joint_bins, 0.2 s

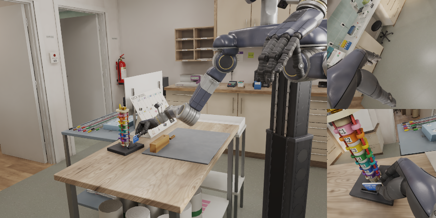R joints 28 36 80 66 27 -74 -34, 406 -589 78, 69 35 -63, 47 -88 2, 0, tips 15 41 124, 17 54 125, 7 45 63, -10 43 56, -22 42 51. L joints 90 93 -40 107 96 -102 19, 363 378 500, 0 0 -100, -100 0 0, 96, tips 15 12 123, 21 -106 124, 4 -106 125, -13 -107 122, -28 -104 102. Torso joints 737. Base. Camera 831 805 565, -38 -90 -23, -92 40 -4

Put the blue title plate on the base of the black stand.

86 121 149 149 136 158 130 0 128 128 128 128 128 128 128 128 128 128 128 128 128 128 128 128 128 128 128 128 128 128 255 128 128 128 128 128 128 128 128 128 128 128 128 128 128 128 128 128 128 128
